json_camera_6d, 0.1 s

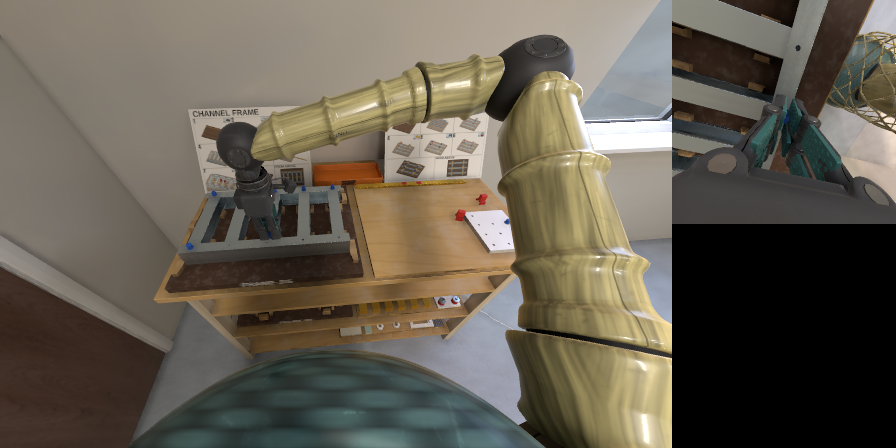R -171 20 579, 1 70 71, 9 71 -70, 6. Base. Head 0 46. Camera 553, 0 -70 -72
{"arm": {"position": [-0.171, 0.020, 0.579], "rotation": [0.996, -0.072, 0.061, 0.094, 0.711, -0.697], "gripper": 0.006}, "base": [0.000, 0.000, 0.000], "head": [0.000, 0.800]}

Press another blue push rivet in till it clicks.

{"arm": {"position": [-0.233, 0.020, 0.575], "rotation": [0.996, -0.065, 0.067, 0.093, 0.716, -0.692], "gripper": 0.000}, "base": [0.000, 0.000, 0.000], "head": [0.000, 0.799]}
